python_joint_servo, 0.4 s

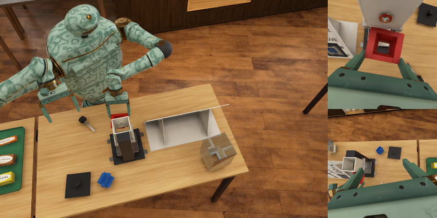R joints 150 70 -91 133 -129 132 -152, 390 -316 1202, 55 -15 -82, -27 -96 -1, 110. L joints 110 8 -99 118 91 -85 103, 409 -79 962, 38 -28 -88, -61 -79 -1, 91. Torso joints 274. Base. Camera 1087 -405 2109, -39 38 -84, 69 73 1
right.servo_j([2.617, 1.229, -1.585, 2.317, -2.245, 2.301, -2.661])
right.gripper.move(0.110)
left.servo_j([1.912, 0.144, -1.730, 2.059, 1.588, -1.481, 1.795])
left.gripper.move(0.091)
torso.move(0.274)
base.move(0.000, 0.000, 0.000)

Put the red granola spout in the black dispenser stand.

right.servo_j([2.618, 1.230, -1.585, 2.318, -2.245, 2.301, -2.661])
left.servo_j([1.916, 0.183, -1.731, 2.073, 1.588, -1.478, 1.775])
left.gripper.move(0.081)
